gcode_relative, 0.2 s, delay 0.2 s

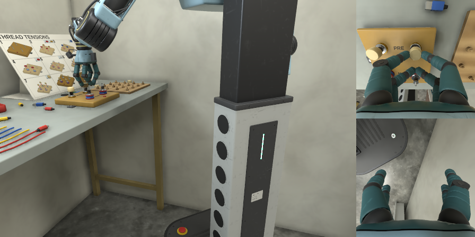R 134 -260 528, 22 -1 -98, 88 -42 20, 112, tips 19 -66 131, 19 66 131, -19 66 131, -19 -66 131. L 414 417 906, 0 0 -100, 71 -71 0, 19, tips 18 17 130, 19 -18 131, -19 -7 127, -19 6 127. Base. Camera -653 503 1076, 86 -40 -31, -42 -91 -1

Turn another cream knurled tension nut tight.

T2 G91 G1 X0.7 Y8.1 Z0.0 A-0.3 B-0.1 C-25.3 S4.4
